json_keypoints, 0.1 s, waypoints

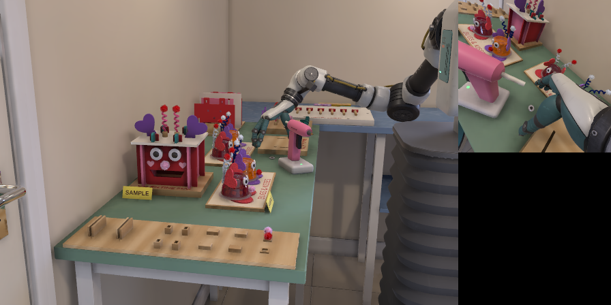R 469 -348 54, -7 24 -97, 90 44 5, 96, tips 15 -12 123, 21 105 124, 4 106 126, -13 107 122, -28 103 103. Base. Camera 343 1146 434, 17 -95 -27, -98 -18 0
{"arm": {"points": [476.7, -376.3, 170.6, 416.7, -373.4, 51.6, 520.9, -322.6, 56.9], "thumb": [15.4, -12.2, 123.0], "index": [20.7, 105.5, 124.3], "middle": [4.0, 105.8, 125.6], "ring": [-12.7, 107.1, 121.6], "little": [-28.0, 102.9, 103.1]}, "base": [0.0, 0.0, 0.000]}

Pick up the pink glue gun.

{"arm": {"points": [450.2, -419.5, 136.0, 374.3, -327.2, 77.0, 486.9, -301.2, 86.7], "thumb": [15.3, -11.7, 123.4], "index": [20.3, 105.4, 124.2], "middle": [4.1, 105.5, 125.3], "ring": [-12.9, 107.2, 121.3], "little": [-28.0, 104.4, 102.5]}, "base": [-0.2, -0.3, -0.001]}
